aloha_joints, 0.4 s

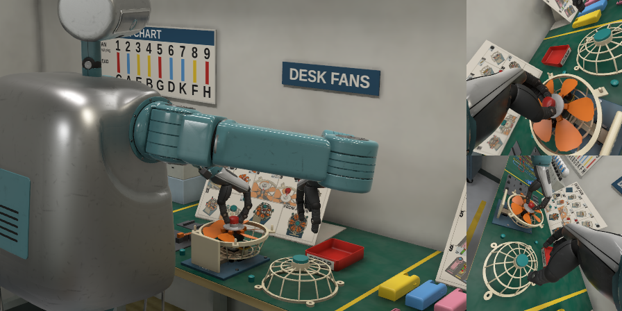R joints 83 65 -87 108 93 -48 -19, 471 -237 968, 0 0 -100, 54 84 0, 44, tips 15 6 124, 16 87 125, 6 44 74. L joints 93 20 -110 103 44 -56 76, 491 7 914, 0 1 -100, -90 43 1, 19, tips 16 -26 124, 23 -60 125, 6 -60 125. Torso joints 333. Base. Camera -754 -1112 1478, 72 65 -23, 67 -74 1
[1.630, 0.357, -1.922, 1.795, 0.774, -0.973, 1.334, 0.20, 0.016, -0.026, 0.124, 0.023, -0.060, 0.125, 0.006, -0.060, 0.125, 1.451, 1.138, -1.518, 1.891, 1.627, -0.831, -0.324, 0.46, 0.015, 0.006, 0.124, 0.016, 0.087, 0.125, 0.006, 0.044, 0.074, 0.333, 0.000, 0.000, 0.000]

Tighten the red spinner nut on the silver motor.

[1.755, 0.375, -2.095, 1.662, 1.292, -0.459, 0.468, 0.05, 0.015, -0.043, 0.119, 0.023, -0.053, 0.122, 0.006, -0.052, 0.121, 1.448, 1.136, -1.520, 1.888, 1.625, -0.829, -0.324, 0.47, 0.015, 0.006, 0.124, 0.016, 0.087, 0.125, 0.006, 0.044, 0.074, 0.334, 0.000, 0.000, 0.000]
